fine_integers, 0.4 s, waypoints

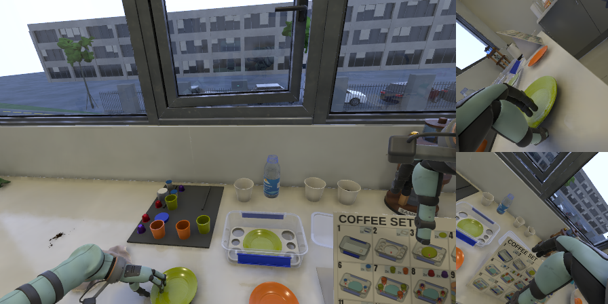R 457 -96 1185, 0 0 -100, 100 0 0, 81, tips 13 -10 103, 18 89 104, 3 90 105. L 421 414 770, 14 -22 -97, -52 81 -26, 30, tips 13 -18 104, 18 -60 105, 4 -60 105. Base. Camera 152 37 1394, 83 36 -43, 38 -92 -5
45715,-9616,118543,22224,22196,-37,8060,1260,-1034,10330,1784,8898,10428,339,8962,10528,42069,41359,77030,-8546,29243,-3811,2959,1263,-1814,10410,1757,-6038,10508,356,-6027,10484,0,0,0

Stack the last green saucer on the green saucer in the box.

45701,-9625,118551,22229,22202,-19,8060,1258,-1031,10331,1784,8896,10429,337,8961,10529,42292,40955,76732,-8553,29230,-3793,2719,1257,-1995,10409,1757,-5838,10508,356,-5827,10484,-9,9,4
